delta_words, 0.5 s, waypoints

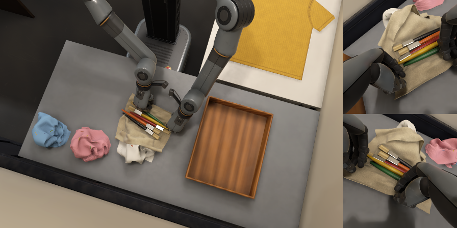R -100 1143 281, 24 97 4, -53 17 -83, 5, tips 17 36 124, 24 58 125, 6 58 124, -13 57 121. L 3 1145 205, -7 97 23, 47 -17 87, 4, tips 17 -37 124, 24 -57 125, 6 -57 125, -13 -57 121. Base. Camera 1165, 0 98 20, 100 0 0

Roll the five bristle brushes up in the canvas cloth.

R left 8 down 1 away 16 ccw 3t500500500i500500500m500499500r500499500 L left 6 down 1 away 19 close 1t500500500i500501500m500500500r500500500 B500500500
